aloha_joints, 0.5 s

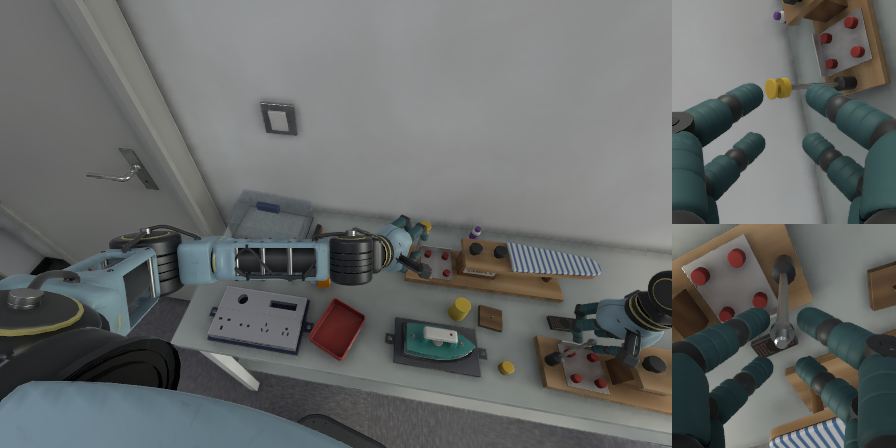R joints 39 55 -51 85 61 -79 -56, 499 -370 962, 7 -2 -100, 21 98 -1, 16, tips 19 -16 131, 19 16 131, -19 16 131, -19 -16 131. L joints 37 37 -70 115 4 -56 68, 512 20 1055, 74 -36 -57, -59 7 -80, 25, tips 19 21 131, 19 -21 131, -19 -21 131, -19 21 131. Torso joints 875. Base. Head 23 52. Camera 123 28 1568, 57 24 -79, 39 -92 0
[0.651, 0.643, -1.214, 2.016, 0.076, -0.973, 1.179, 0.23, 0.019, 0.021, 0.131, 0.019, -0.021, 0.131, -0.019, -0.021, 0.131, -0.019, 0.021, 0.131, 0.674, 0.964, -0.882, 1.475, 1.068, -1.373, -0.974, 0.14, 0.019, -0.016, 0.131, 0.019, 0.016, 0.131, -0.019, 0.016, 0.131, -0.019, -0.016, 0.131, 0.875, 0.000, 0.000, 0.000, 0.401, 0.902]

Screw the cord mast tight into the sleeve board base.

[0.652, 0.643, -1.214, 2.016, 0.077, -0.973, 1.179, 0.23, 0.019, 0.021, 0.131, 0.019, -0.021, 0.131, -0.019, -0.021, 0.131, -0.019, 0.021, 0.131, 0.724, 0.993, -0.963, 1.480, 1.211, -1.334, -2.224, 0.14, 0.019, -0.017, 0.131, 0.019, 0.016, 0.131, -0.019, 0.016, 0.131, -0.019, -0.016, 0.131, 0.875, 0.000, 0.000, 0.000, 0.401, 0.902]
